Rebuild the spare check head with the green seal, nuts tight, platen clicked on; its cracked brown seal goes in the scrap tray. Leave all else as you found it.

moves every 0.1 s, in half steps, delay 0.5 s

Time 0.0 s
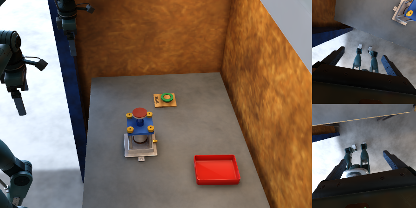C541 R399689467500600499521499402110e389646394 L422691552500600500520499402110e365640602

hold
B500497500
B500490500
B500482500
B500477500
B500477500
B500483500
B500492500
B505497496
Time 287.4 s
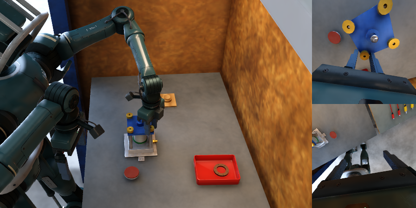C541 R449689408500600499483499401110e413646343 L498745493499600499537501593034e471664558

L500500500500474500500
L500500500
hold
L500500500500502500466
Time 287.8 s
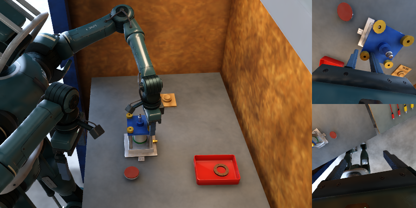C541 R449689408500600499483499402110e413646343 L498745493499600499456500590034e471662558

hold
hold
hold
L501500498500508500500
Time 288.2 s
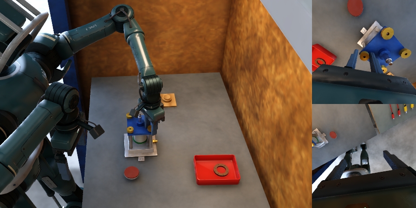C541 R449689408500600499483499402110e413646343 L498745493499600499446500584034e471662558

L501500498500548500500
L501500498500590500500
L501500498498612500500e500506502
L501500498498616500500
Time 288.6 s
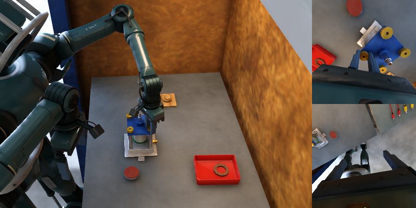C541 R449689408500600499483499402110e413646343 L498745493499600500446500584023e471662558

L501500496498618500500
L503500495498618500500e500506502
L503500495498616500500
L501500496498616500500
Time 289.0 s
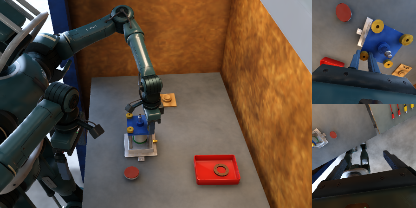C541 R449689408500600499483499402110e413646343 L498745493499600500498500600023e471663558

L501500496498618500500
L501500496498618500500e501504498
L501500496499618502500
L501500494499618502500
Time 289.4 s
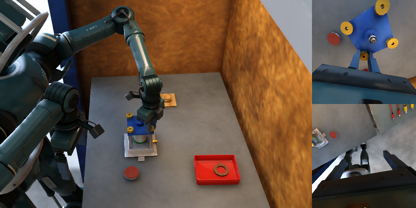C541 R449689408500600499483499402110e413646343 L498745493500600500574500567023e471665559

L501500494499618502500
L501498494499618502500e500506502
L499498496499616502500
L499498496499616502500e500502500
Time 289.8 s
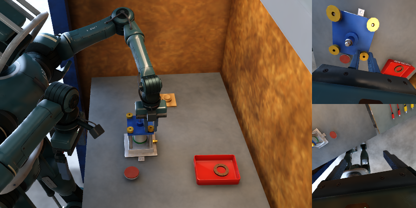C541 R449689408500600499483499402110e413646343 L498745493500600500599500488023e471666559

L499498496499618502500
L499498496499618502500
L499498496500618502500e500502502
L499498496500616500500
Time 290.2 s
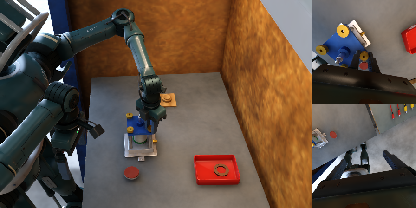C541 R449689408500600499483499402110e413646343 L499745493500600500547500412023e471668560

L499498496500616500500
L500498498500610502500e501502498
L500498498500570502500
L500498498500526500500
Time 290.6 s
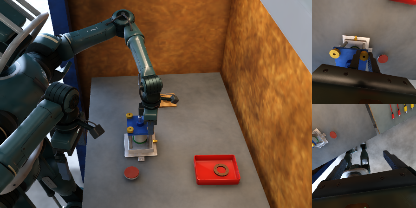C541 R449689408500600499483499402110e413646343 L499745493500600500474500403023e471669560

hold
hold
L500498498500500500511
hold
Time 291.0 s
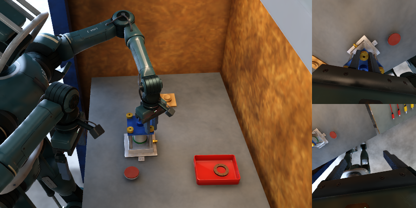C541 R449689408500600499483499402110e413646343 L498745493500600500416500446023e471669560

hold
hold
L500500500500476500500
L500500500500430500500
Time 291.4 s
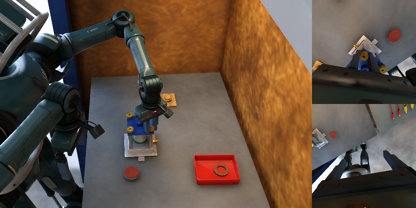C541 R449689408500600499483499402110e413646343 L498745493500600500416500446028e471669560

L500500500500398500500e499494502
L500500502500388500500
L500500500500386500500
L500502500500386500500e501494496
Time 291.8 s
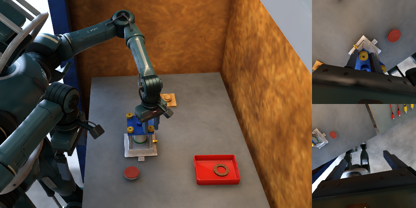C541 R449689408500600499483499402110e413646343 L498745493500600500420500441034e471669560

L500500500500386500500
L500500500500386500500
L500500500500386500500e500492498
L500500500500386500500
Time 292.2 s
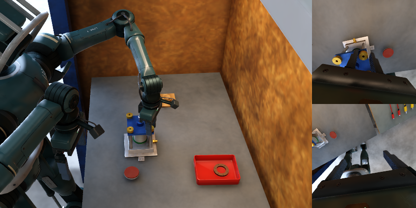C541 R449689408500600499483499402110e413646343 L498745493499600500486500401034e471669560

L500500500500386500500
L500500500500386500500
L500500500502386500500e501492496
L500500500502386500500
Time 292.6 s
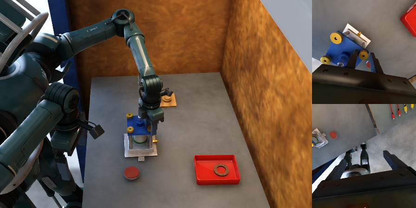C541 R449689408500600499483499402110e413646343 L498745493499600499565500424034e471667560

L500500500500386500500
L500500500500386500500e500492498
L500500500500386500500
L500498500502386500500
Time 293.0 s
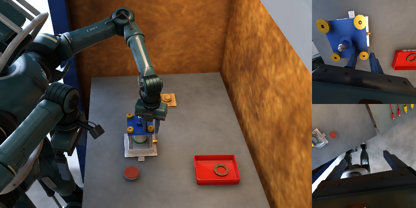C541 R449689408500600499483499402110e413646343 L498745493499600500600501498034e471666559

L500500500502386500500e500490498
L500500500500386500500
L500500498500386500500
L500500500500386500500e499488496
